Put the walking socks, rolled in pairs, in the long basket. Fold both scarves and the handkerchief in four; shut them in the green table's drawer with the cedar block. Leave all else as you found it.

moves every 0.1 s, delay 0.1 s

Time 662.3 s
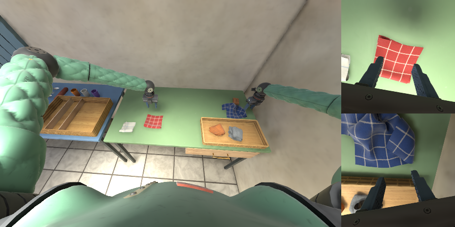C553 R664689408500600500598500520049e678574296 L461684409500600500600500495055e372557352 E500552

R491508509500502500497
R489510510500502500497
R490510510500503500500
R488510509
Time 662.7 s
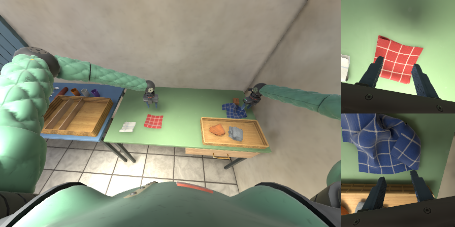C553 R661693412500600499599500517046e676577299 L461684408500600499600500495055e372557352 E500552

R490509507501502499500
R490511506501503499500
R492512505500503500500
R495513504500503500497
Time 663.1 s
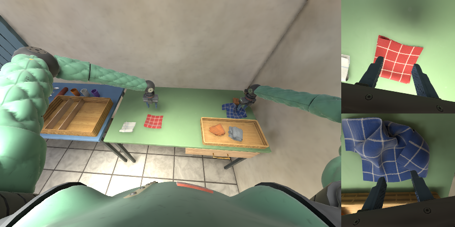C553 R656699416500600500599500513046e671581305 L461684408500600500600500495055e372557352 E500552

R496513503
R498513501501502500500
R499513499e487512515
R499514499
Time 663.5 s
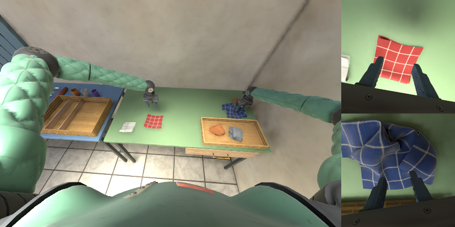C553 R656706417500600500600500510043e669584307 L461684408500600500600500495055e372557352 E500552

R498514499500500499500
R499514499
R499512499
R499510499
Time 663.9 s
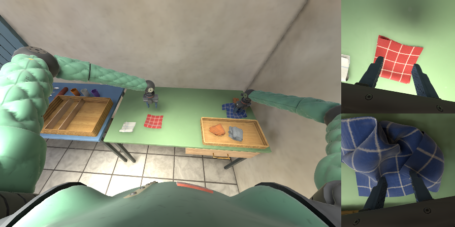C553 R656712417500600500600500510043e667587309 L461684408500600500600500495055e372557352 E500552

R499506499
R499502499
hold
hold
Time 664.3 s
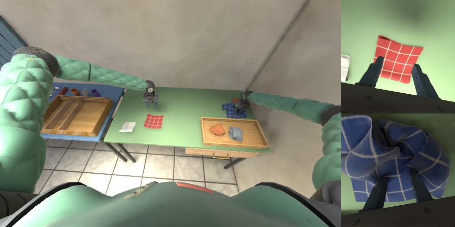C553 R656715417500600500600500510043e665590310 L461684408500600500600500495055e372557352 E500552

hold
hold
hold
R501498499
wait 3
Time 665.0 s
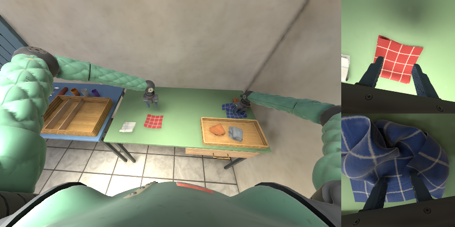C553 R656715417500600500600500510043e665590310 L461684408500600500600500495055e372557352 E500552

hold
R499499499
R499500499
R499500499
R499500499
R499501498
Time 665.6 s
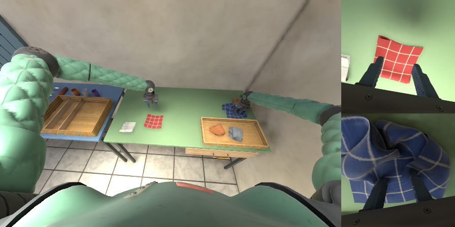C553 R656716417500600500600500510043e665590310 L461684408500600500600500495055e372557352 E500552

hold
R499500499
hold
hold
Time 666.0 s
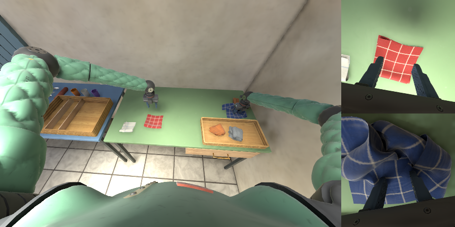C553 R656716417501600500600499510043e665590310 L462684408500600500600500495055e372557352 E500552

R499500499500500500508
R500501499
R502501499500500500511
R504500498
